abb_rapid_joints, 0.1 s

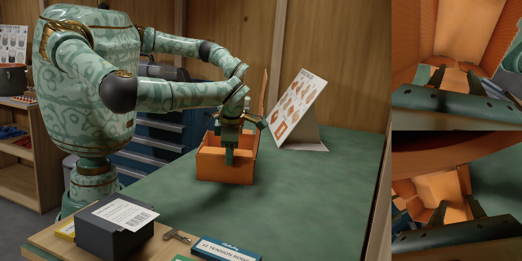R joints 77 38 -79 85 117 -87 64, 529 -151 88, -3 37 -93, 7 -93 -37, 51. L joints 89 22 -95 87 113 -98 10, 505 83 91, 0 -1 -100, -100 -8 1, 52. Torso joints 327. Base. Camera 636 -1110 450, -21 93 -29, 97 22 3
T_ROB_R: MoveAbsJ [77.5,38.5,-79.0,85.2,116.9,-86.9,63.7], vmax, fine, tool0;
T_ROB_R: g_MoveTo 51.4;
T_ROB_L: MoveAbsJ [89.4,22.4,-94.6,87.1,113.4,-97.7,9.7], vmax, fine, tool0;
T_ROB_L: g_MoveTo 51.9;
Set_torso [327.3];
Set_base [0.0,0.0,0.0];

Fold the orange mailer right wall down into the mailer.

T_ROB_R: MoveAbsJ [79.8,35.5,-82.3,84.8,114.4,-89.8,69.2], vmax, fine, tool0;
T_ROB_L: MoveAbsJ [88.7,22.3,-94.8,86.4,113.1,-97.4,9.1], vmax, fine, tool0;
T_ROB_L: g_MoveTo 52.8;
Set_base [0.0,0.1,0.0];
